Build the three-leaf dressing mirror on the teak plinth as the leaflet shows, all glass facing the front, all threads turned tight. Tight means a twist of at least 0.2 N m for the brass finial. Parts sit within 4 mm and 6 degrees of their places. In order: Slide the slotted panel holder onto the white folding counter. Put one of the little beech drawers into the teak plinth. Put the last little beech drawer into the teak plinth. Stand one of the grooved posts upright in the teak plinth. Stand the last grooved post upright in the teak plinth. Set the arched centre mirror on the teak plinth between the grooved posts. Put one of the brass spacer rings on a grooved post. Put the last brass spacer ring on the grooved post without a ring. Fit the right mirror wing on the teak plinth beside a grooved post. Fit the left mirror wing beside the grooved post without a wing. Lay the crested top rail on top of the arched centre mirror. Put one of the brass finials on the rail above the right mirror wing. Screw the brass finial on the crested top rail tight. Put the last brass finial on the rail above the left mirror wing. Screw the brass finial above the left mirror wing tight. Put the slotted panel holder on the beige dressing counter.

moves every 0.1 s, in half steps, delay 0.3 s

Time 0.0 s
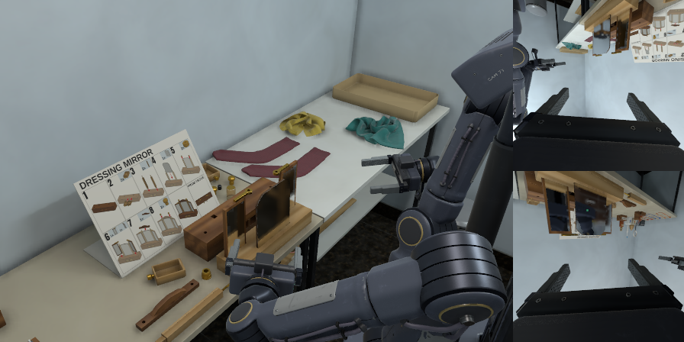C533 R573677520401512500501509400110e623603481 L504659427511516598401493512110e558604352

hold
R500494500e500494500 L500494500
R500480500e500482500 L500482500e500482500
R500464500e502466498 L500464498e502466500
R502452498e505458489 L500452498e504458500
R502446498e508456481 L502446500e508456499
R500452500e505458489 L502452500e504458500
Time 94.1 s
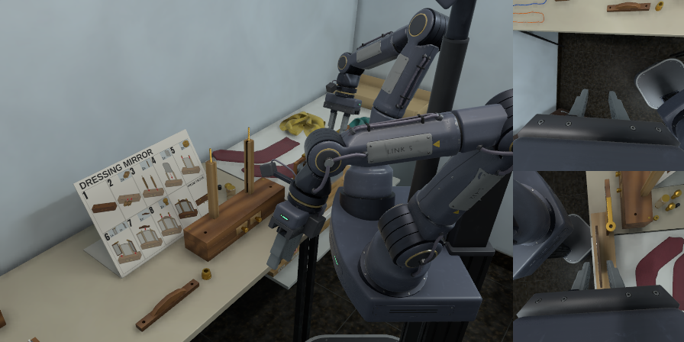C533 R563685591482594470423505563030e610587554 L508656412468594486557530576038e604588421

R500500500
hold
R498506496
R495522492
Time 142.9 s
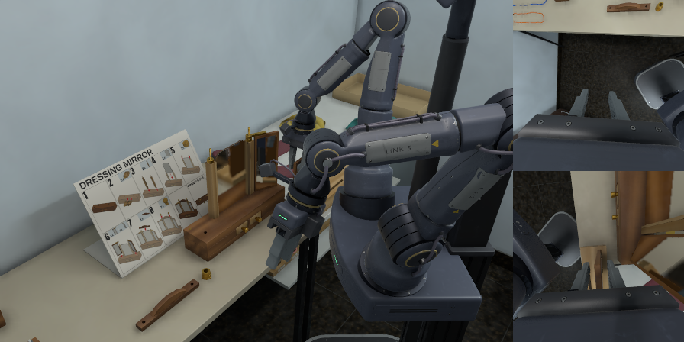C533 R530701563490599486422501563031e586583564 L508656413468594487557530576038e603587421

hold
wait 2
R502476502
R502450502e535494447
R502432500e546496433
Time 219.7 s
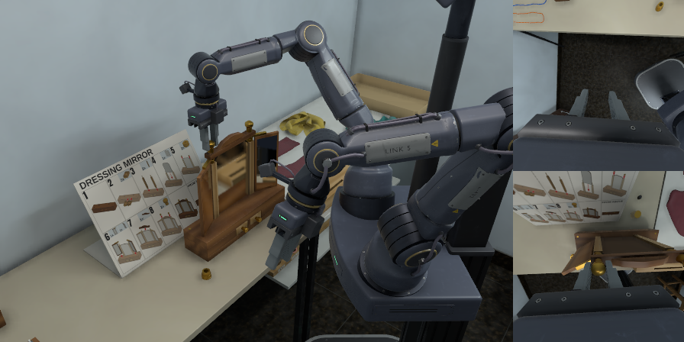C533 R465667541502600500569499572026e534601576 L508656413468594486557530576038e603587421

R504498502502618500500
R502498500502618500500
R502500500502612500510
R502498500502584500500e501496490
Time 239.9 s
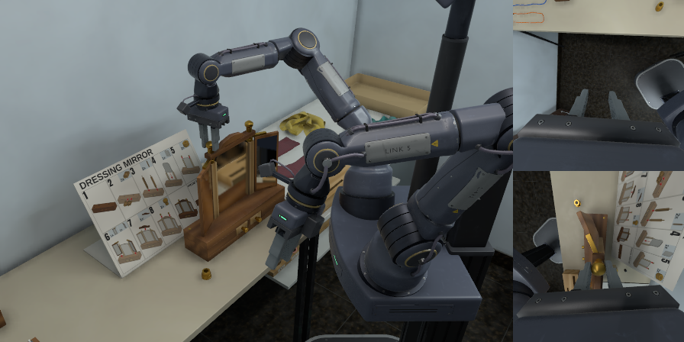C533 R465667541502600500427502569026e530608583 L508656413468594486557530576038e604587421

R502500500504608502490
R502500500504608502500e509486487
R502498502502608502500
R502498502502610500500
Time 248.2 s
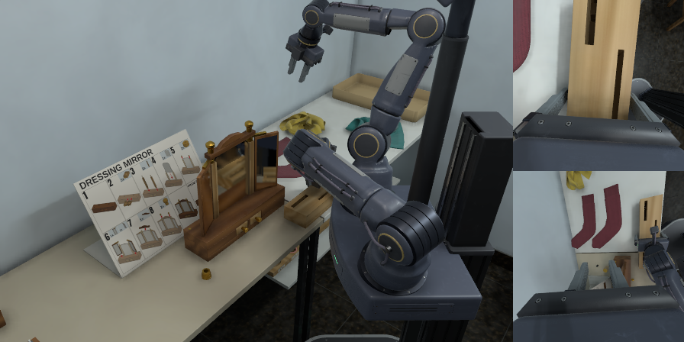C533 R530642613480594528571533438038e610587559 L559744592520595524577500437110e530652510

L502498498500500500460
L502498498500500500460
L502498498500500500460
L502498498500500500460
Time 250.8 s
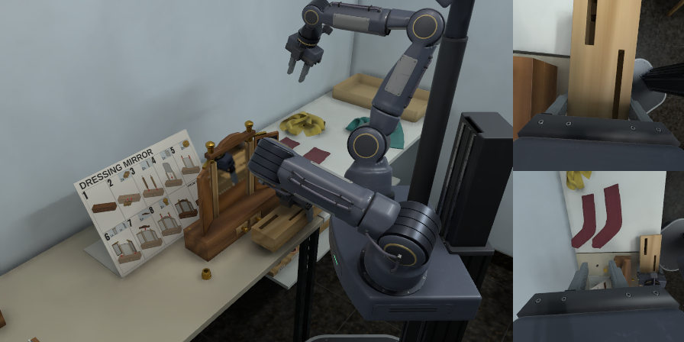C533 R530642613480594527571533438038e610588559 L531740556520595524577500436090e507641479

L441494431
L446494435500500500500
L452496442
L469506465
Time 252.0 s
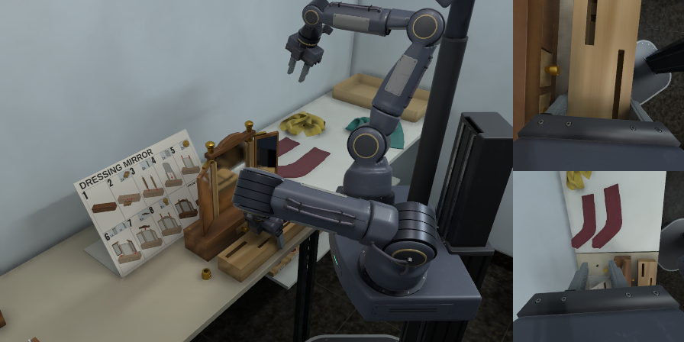C533 R530642613480594528571533438038e610588559 L508744531520595524577500436090e499644453

hold
hold
hold
L502498498500500500510
L502498498500500500509
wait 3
L502500498
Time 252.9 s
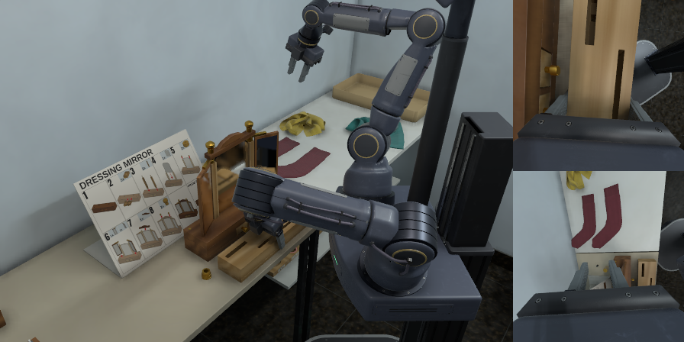C533 R530642613480594528571533438038e610588559 L508744531520595524577500436090e499644453

hold
hold
hold
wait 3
L502500498
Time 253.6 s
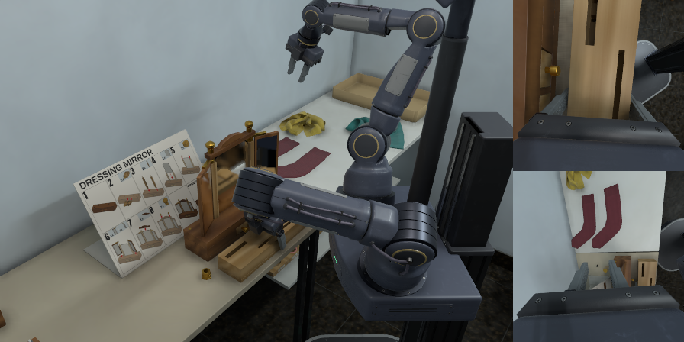C533 R530642613480594528571533438038e610588559 L508744531520595523577500436099e499644453

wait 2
L502498498
L502496498
L499480494
L495460488
L486430479500500502500
L481408472501498506500
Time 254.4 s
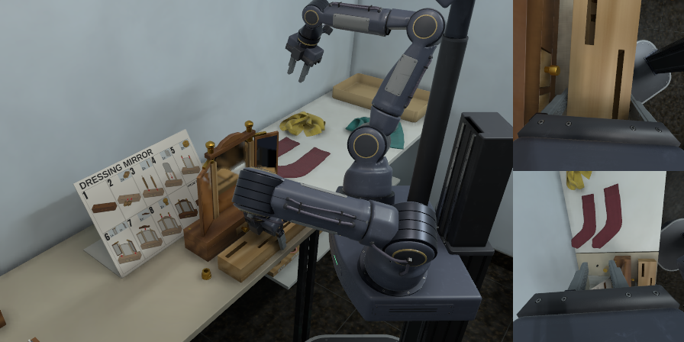C533 R530642613480594528571533438038e610588559 L508744531520595523577500436099e499644453

L484400457499496514500
L491406443496492522500
L492410432497490528500
L493416428497490530500e571404445
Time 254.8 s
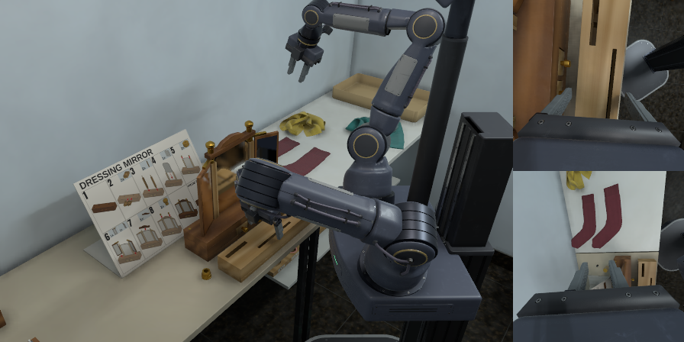C533 R530642613480594527571533438038e610588559 L505728526516596524578503437099e501634446

L495418426497488530500e581410444
L497420428497488530500e590418448
L498422434498490526500
L498430440498492520500
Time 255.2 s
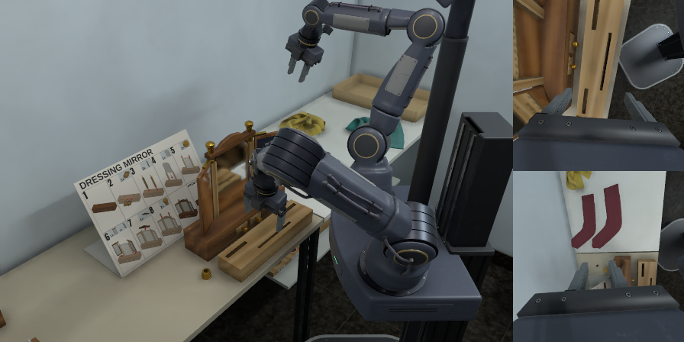C533 R530642613480594527571533438038e610588559 L503709511493597522580518443099e515612435

L500450454497496514500
L499466470499498508500
L501480484
hold
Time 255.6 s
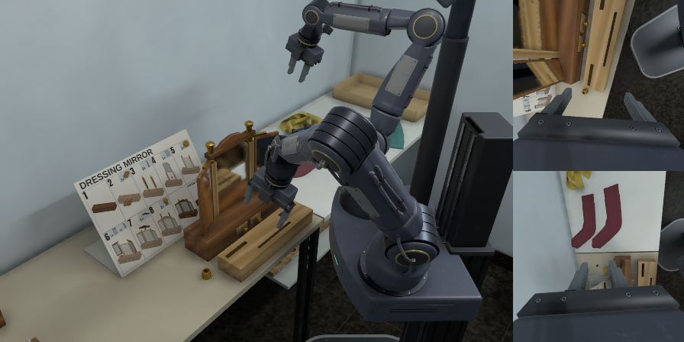C533 R530642613480594528571533438038e610588559 L502693498474595519579532448099e534597424

hold
hold
hold
hold
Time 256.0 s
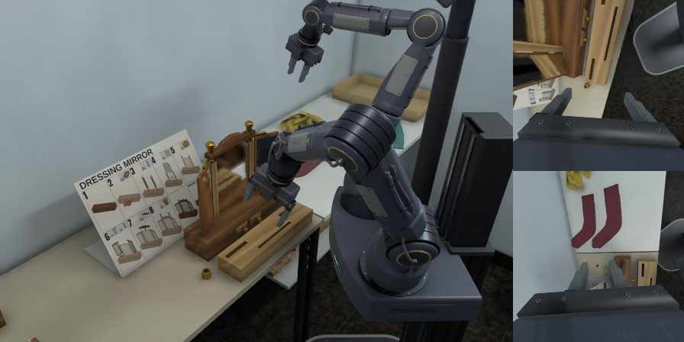C533 R530642613480594528571533438038e610588559 L502690495472594519579534449099e541594420

L502498498500500502500
hold
hold
L500500500
hold
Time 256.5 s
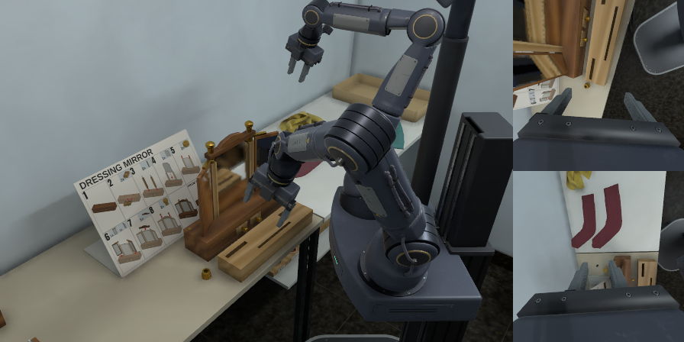C533 R530642613480594528571533438038e610588559 L502690495471594519579534449099e541594420

hold
hold
hold
hold
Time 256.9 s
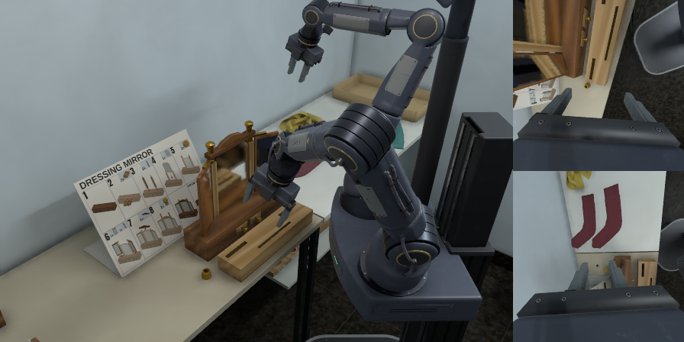C533 R530642613480594528571533438038e610588559 L502690495471594519579534449099e541594421

hold
hold
hold
hold
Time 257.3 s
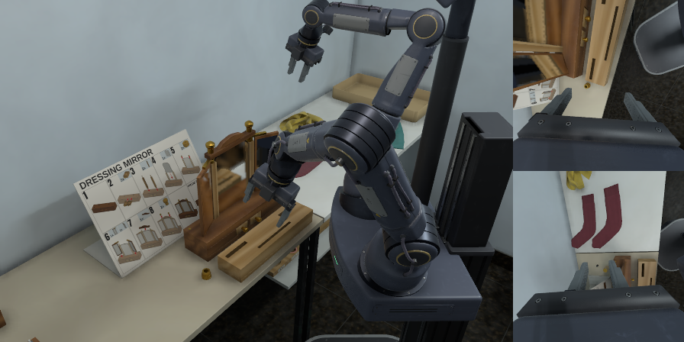C533 R530642613480594528571533438038e610588559 L502690495471594519579534449099e541594421

hold
hold
hold
hold
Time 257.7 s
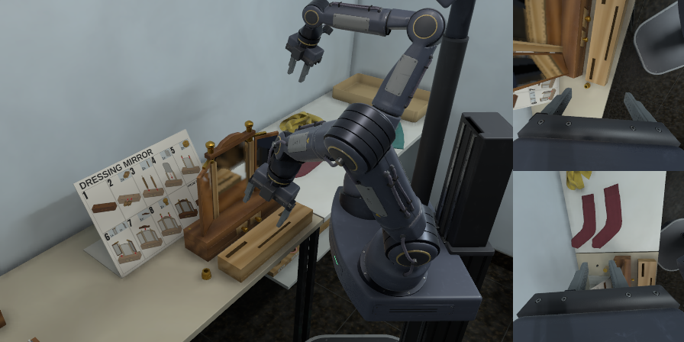C533 R530642613480594528571533438038e610588559 L502690495471594519579534449099e541594421

done
